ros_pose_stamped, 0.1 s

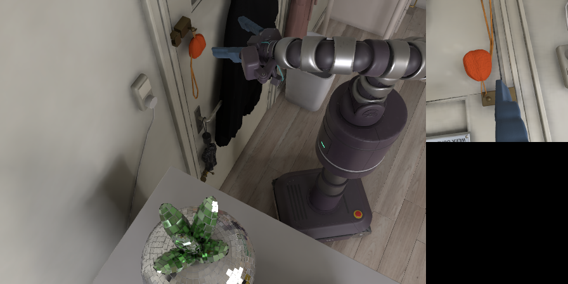R 553 -22 1569, 72 -54 -44, 60 80 -1, 116. Camera 615 795 2515, -1 -48 -88, -99 12 -6
pose: {position: {x: 0.5532, y: -0.0219, z: 1.5689}, orientation: {x: 0.265, y: 0.806, z: -0.169, w: 0.502}}
gripper: {position: 0.1160}

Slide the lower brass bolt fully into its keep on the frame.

pose: {position: {x: 0.5529, y: -0.0222, z: 1.5676}, orientation: {x: 0.265, y: 0.806, z: -0.169, w: 0.501}}
